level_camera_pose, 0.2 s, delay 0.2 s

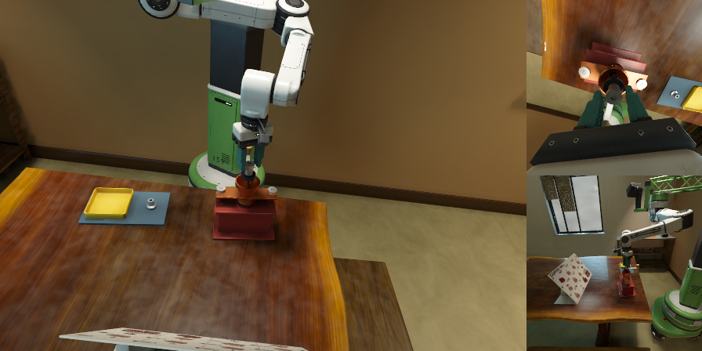R 22 556 768, 0 100 0, -89 0 -46, 40. Base. Camera 800, 7 61 79, 99 -11 0
R505639442500600500411500454040 B500500500

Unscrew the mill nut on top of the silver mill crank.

R505639442500600500411500454023
